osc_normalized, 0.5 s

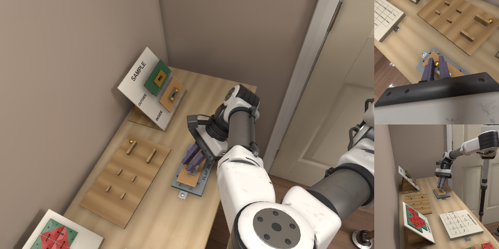R 637 28 63, 50 45 -74, 68 -74 1, 13. Camera 521 345 715, 19 -55 -81, -97 -24 -6

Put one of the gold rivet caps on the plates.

[-0.038, 0.014, -0.054, 0.015, 0.008, 0.039, 1.00]
